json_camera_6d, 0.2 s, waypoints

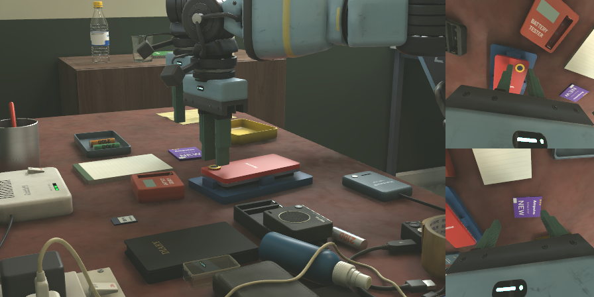R -56 -51 1082, 0 97 26, -55 -22 81, 84. L -11 10 914, 1 97 25, -56 -20 81, 29. Camera 300, 0 -97 -26
{"right": {"position": [-0.056, -0.051, 1.082], "rotation": [-0.838, 0.143, -0.527, -0.546, -0.218, 0.809], "gripper": 0.084}, "left": {"position": [-0.011, 0.010, 0.914], "rotation": [-0.832, 0.150, -0.535, -0.555, -0.201, 0.807], "gripper": 0.029}}

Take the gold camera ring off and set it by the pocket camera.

{"right": {"position": [-0.056, -0.051, 1.082], "rotation": [-0.838, 0.143, -0.526, -0.545, -0.218, 0.809], "gripper": 0.084}, "left": {"position": [-0.012, 0.012, 0.914], "rotation": [-0.831, 0.150, -0.535, -0.555, -0.202, 0.807], "gripper": 0.029}}
